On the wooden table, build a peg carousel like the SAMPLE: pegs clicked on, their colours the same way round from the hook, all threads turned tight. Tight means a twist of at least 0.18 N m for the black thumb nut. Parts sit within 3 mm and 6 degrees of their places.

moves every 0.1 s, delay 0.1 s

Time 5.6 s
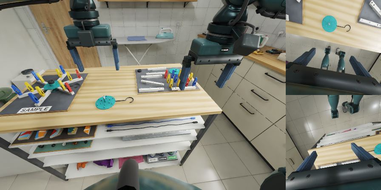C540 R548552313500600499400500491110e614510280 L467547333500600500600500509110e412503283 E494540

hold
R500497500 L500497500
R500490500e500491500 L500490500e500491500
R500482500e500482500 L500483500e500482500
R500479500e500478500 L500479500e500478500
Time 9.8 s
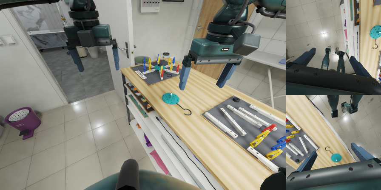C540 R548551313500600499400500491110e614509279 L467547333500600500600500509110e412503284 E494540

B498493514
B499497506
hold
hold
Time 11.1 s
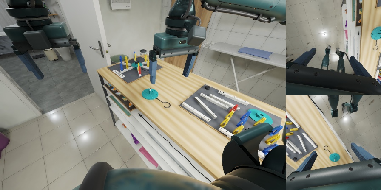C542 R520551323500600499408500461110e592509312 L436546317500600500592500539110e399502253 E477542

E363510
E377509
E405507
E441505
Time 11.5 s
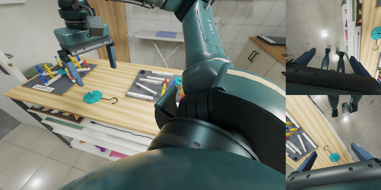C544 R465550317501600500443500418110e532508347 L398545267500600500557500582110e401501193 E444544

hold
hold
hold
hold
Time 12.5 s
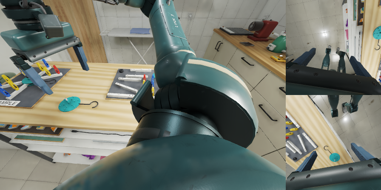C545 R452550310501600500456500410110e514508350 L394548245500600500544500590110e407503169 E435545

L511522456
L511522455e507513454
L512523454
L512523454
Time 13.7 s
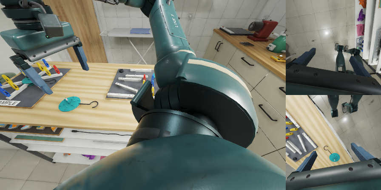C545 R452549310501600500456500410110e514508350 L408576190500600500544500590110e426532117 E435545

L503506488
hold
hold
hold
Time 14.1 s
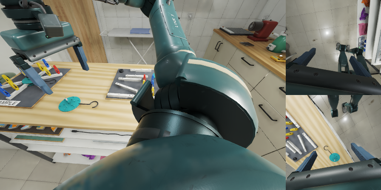C545 R452549310501600500456500410110e514507350 L409579183500600500544500590110e431537113 E435545

R504495503500504500460
R510493507500511500460
R522503514500522500460
R532517521500532500460
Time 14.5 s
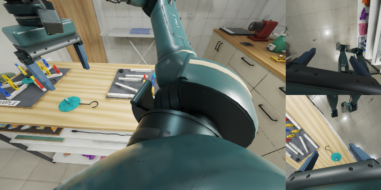C545 R455548312501600500446500416092e519509351 L409579183500600500544500590110e431537113 E435545

R537523525500538500460
R538524526500540500460e546531508
R538524525500540500460e546534504
R539524524500540500466
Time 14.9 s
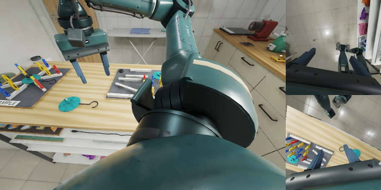C545 R469556321500600500413500450060e534519354 L409579183500600500544500590110e431537113 E435545

R539524525500540499500
R538524525500539499500
R537524524500538500500
R537523523501538500500
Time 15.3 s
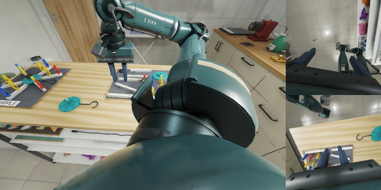C545 R485567331500600499400500507026e552538352 L409579183500600500544500590110e431537113 E435545

R538523523500539500500e538537475
R539524524500540500500e543524468
R540524524500540499500e545510464
R540524524500539499500e542498462
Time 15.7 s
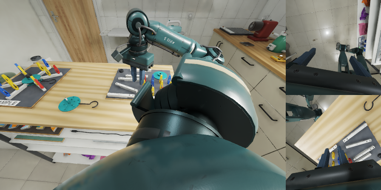C545 R502577341500600499420500561026e570554342 L409579183500600500544500590110e431536113 E435545

R539524524500539500500e540487460
R539524524501539500500e535477461
R539524523501539500500e527477465
R537523522500536500500
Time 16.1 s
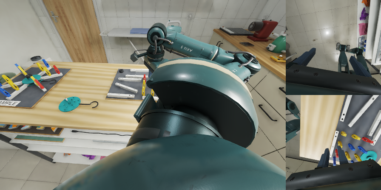C545 R519587351500600499467501595026e587550325 L409579183500600500544500590110e431537113 E435545

R526521515500526500500
R514520508500514500500
R505514503501505500500 L500500500
R501506501501501500500
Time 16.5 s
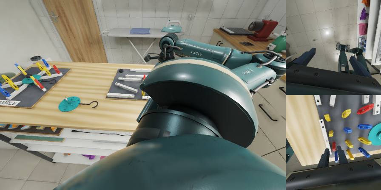C545 R531597358500600500508500600026e593547315 L409579183500600500544500590110e431537113 E435545

R499501500500500500500
hold
R500500500
hold
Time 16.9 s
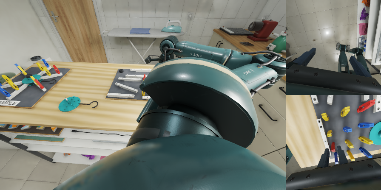C545 R531598358500600500508500600026e593547315 L409579183500600500544500590110e431537113 E435545

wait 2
R503506499
R505512498
R504515498500499500500
R501514499e500505498
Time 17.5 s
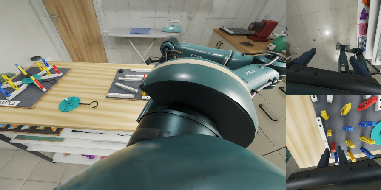C545 R532601357500600500508500600026e593546314 L409579183500600500544500590110e431537113 E435545

R500509500e499505500
Re500501500
hold
R500499500500500500474
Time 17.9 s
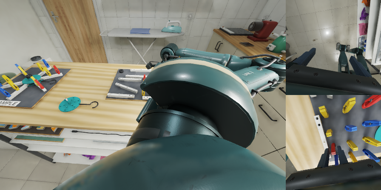C545 R532605357500600500507500600026e593548314 L409579183500600500544500590110e431537113 E435545

hold
hold
hold
hold
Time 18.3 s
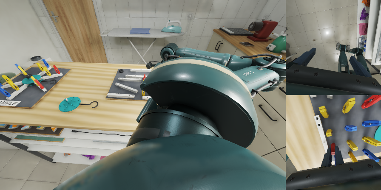C545 R532605357500600500507500600012e593548314 L409579183500600500544500590110e431537113 E435545

hold
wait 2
R500490500
R500479500
R500466500
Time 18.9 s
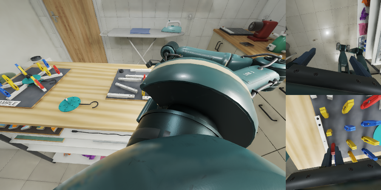C545 R532602357500600500507500600011e593548314 L409579183500600500544500590110e431537113 E435545

R497459501500501500500
R485461504500505500500e491486519
R471470507499510499500
R458486510499514499500
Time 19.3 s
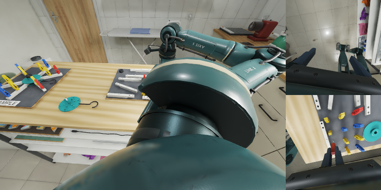C545 R528585358500600500512500599011e592543317 L409579183500600500544500590110e431536113 E435545

R451500512500515500500
R449506512500516501500
R450508511500516501500
R454512511500515501500
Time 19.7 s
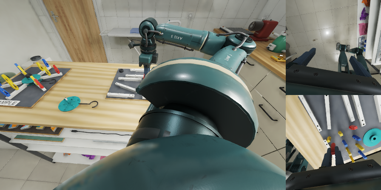C545 R508585363500600499534500594011e579540335 L409578183500600500544500590110e431536113 E435545

R461517510501513500500
R475519506501508500500
R490519502500503501500
R499512500500501501500
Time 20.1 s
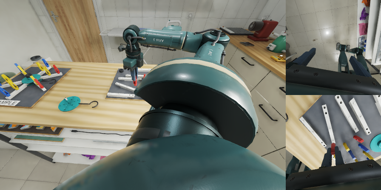C545 R494592367501600500548500588011e566540346 L409579183500600500544500590110e431536113 E435545

R501505500
R500501500
hold
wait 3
R498504500500499500500
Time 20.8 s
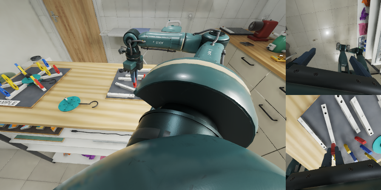C545 R494594367500600500549500587011e565540346 L409578183500600500544500590110e431536113 E435545

R496507501500498500500
R497509501
R499508501
R500509500
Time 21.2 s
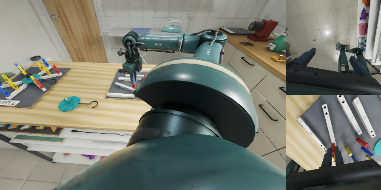C545 R493597367500600500547500588011e564540346 L409578183500600500544500590110e431536113 E435545

R500510500
R500512500
R500516500
R500519500
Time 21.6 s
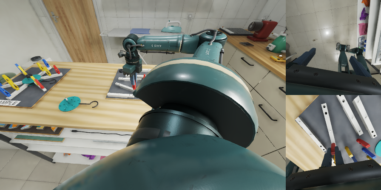C545 R492599368500600501547499588011e564540347 L409579184500600500544500590110e431537114 E435545

R501521500
hold
R501514500
R500508500
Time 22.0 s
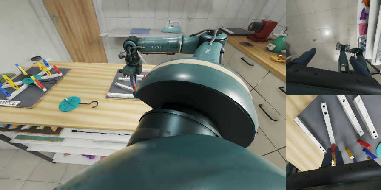C545 R492601368499600501547499588011e564540347 L409579184500600500544500590110e431537114 E435545

R501501500 L499499502500500500500
R501500499
L500499500
R500500499
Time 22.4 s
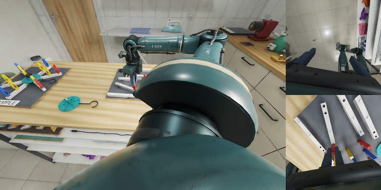C545 R493600367500600500547500588011e565539346 L409578183500600500544500590110e431537113 E435545

R500500500
R500500500500500500513
hold
hold
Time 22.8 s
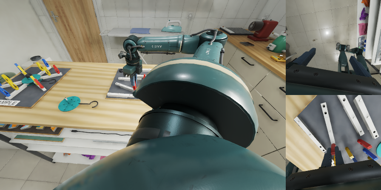C545 R493600367500600500547500588016e564539346 L409578183500600500544500590110e431537113 E435545

hold
R500498500
R500488500
R501477501500499500500
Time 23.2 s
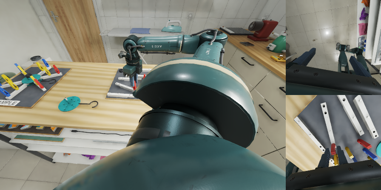C545 R493600367500600500547500588024e565539346 L409578183500600500544500590110e431537113 E435545

R507475504500494500500
R514481507500488499503e509503495 Le499500500
R519491509500483499500
R522500511500481500500
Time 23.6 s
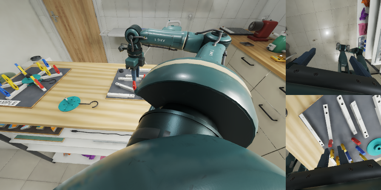C545 R498590370500600500533500594027e568540344 L409579183500600500544500590110e431537113 E435545

R523505511500481500500
R521506510500483500500
R514510508500488500500
R508514504500493500500
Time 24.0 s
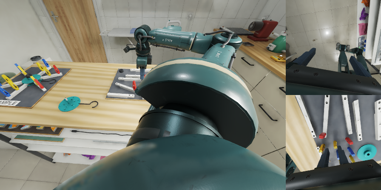C545 R506593374500600500510500600027e573539340 L409579183500600500544500590110e431537113 E435545

R503510502
R501504500
R500501500
hold
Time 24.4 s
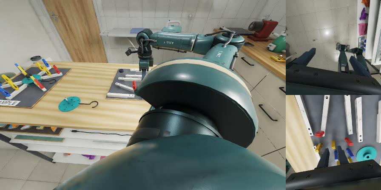C545 R507596374500600500507500600027e574539340 L409579183500600500544500590110e431537113 E435545

hold
R500508500
R500517500
R499520501
R500517500
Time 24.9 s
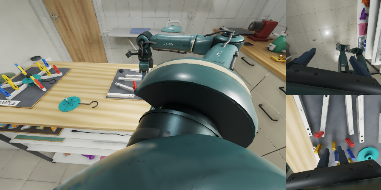C545 R507600374500600500507500600027e573539340 L409579183500600500544500590110e431537113 E435545

R500510500
hold
hold
R500500500500500500473
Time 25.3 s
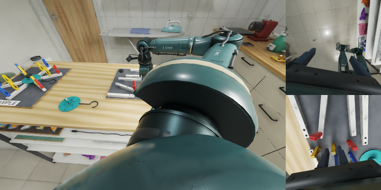C545 R507604374500600500507500600027e573539340 L409579183500600500544500590110e431537113 E435545

hold
hold
hold
hold
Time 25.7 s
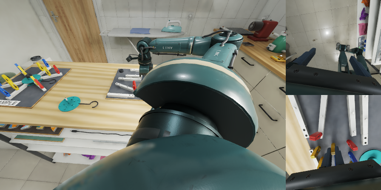C545 R507604374500600500507500600012e573539340 L409579183500600500544500590110e431537113 E435545

hold
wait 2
R500490500
R499479500e501505500
R498468499500501500500
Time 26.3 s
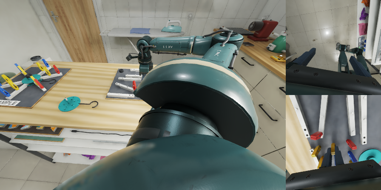C545 R507600374500600500507500600011e573540340 L409579183500600500544500590110e431537113 E435545

R494462499500503500500
R482465499500509499500
R470472499500514499500
R465478499500517500500
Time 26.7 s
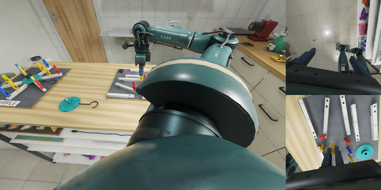C545 R501587374500600500516500599011e571540342 L409579183500600500544500590110e431537113 E435545

R464481499500517500500
R464488498500517500500
R466500498500516500500
R478520499500511501500
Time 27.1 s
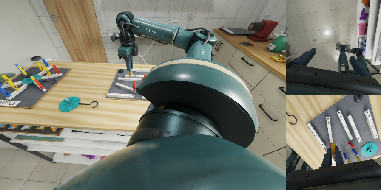C545 R486581374501600500540500592011e557540350 L409579183500600500544500590110e431537113 E435545

R490535500500505501500
R498534500
R500524500500501500500
R500513500
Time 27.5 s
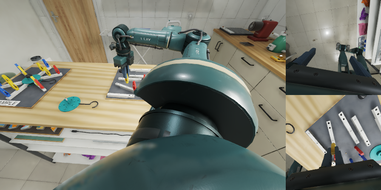C545 R482593373500600500547500588011e553541352 L409579183500600500544500590110e431537112 E435545

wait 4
R500500500
hold
hold
R498504500500499500500
R496508500500498500500
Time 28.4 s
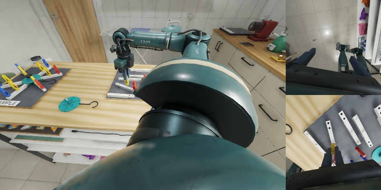C545 R482595373500600500547500588011e553541352 L409579183500600500544500590110e431537113 E435545

R496509500
R498508500
R500509500
R500510500
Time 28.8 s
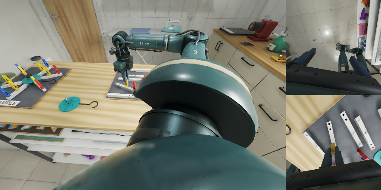C545 R481599374500600500546500589011e552542353 L409579183500600500544500590110e431537113 E435545

R501512500
R501516500
R501520500
R501523500
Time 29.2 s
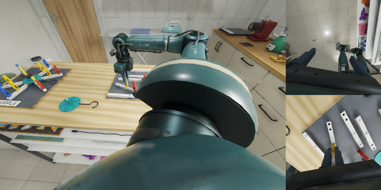C545 R480600374500600501546499589011e552542353 L409579184500600500544500590110e431537113 E435545

R501522500
R500515499
R500508500
R501502500
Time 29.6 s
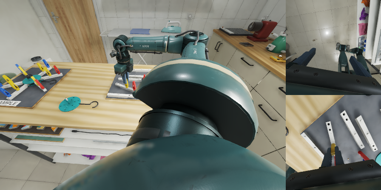C545 R480601374499600501546499589011e552542353 L409579184500600500544500590110e431537113 E435545

R501500500
hold
hold
hold
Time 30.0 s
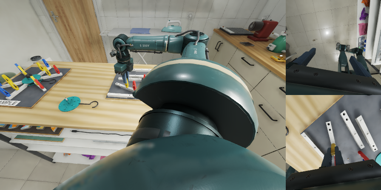C545 R481601374500600500546500589011e553542352 L409579183500600500544500590110e431537113 E435545

R500500499500500500513
hold
R500500500
hold
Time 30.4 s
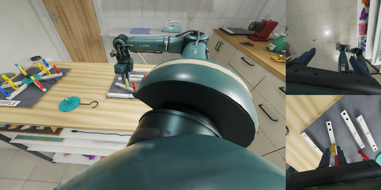C545 R481601373500600500546500589024e553542352 L409579183500600500544500590110e431537113 E435545

R500498500
R500489500
R501478500
R507469497500498500500
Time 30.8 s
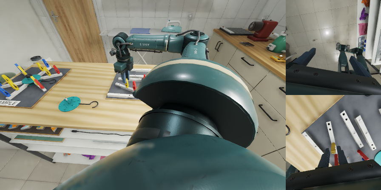C545 R481598373500600500546500589024e553542352 L409579183500600500544500590110e431537113 E435545

R517467493500495500503
R532480487500490500500
R545499482500486499500e542498478
R551508480500484499500e546500471
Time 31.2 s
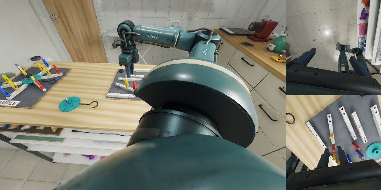C545 R491588369500600500536500593027e560540349 L409579183500600500544500590110e431537113 E435545

R550509481500484500500e547500465
R550509481499485500500
R546510482499486500500
R532513487500490500500
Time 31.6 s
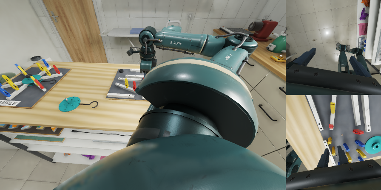C545 R512592361500600500514500599027e579540334 L409579183500600500544500590110e431537113 E435545

R517515493500495499500
R506511498500498499500
R502505499
hold
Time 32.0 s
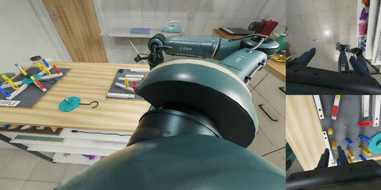C545 R519596358500600500507500600027e587538326 L409579183500600500544500590110e431537112 E435545

hold
hold
R500508502
R500516502500501500500e499504502
R500519501
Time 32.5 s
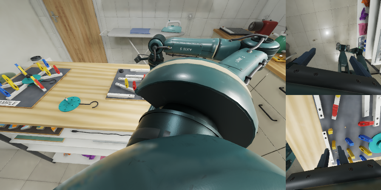C545 R519599358500600500507500600027e586539326 L409579183500600500544500590110e431537113 E435545

R499517500
R500510500
R500503500
R500500500
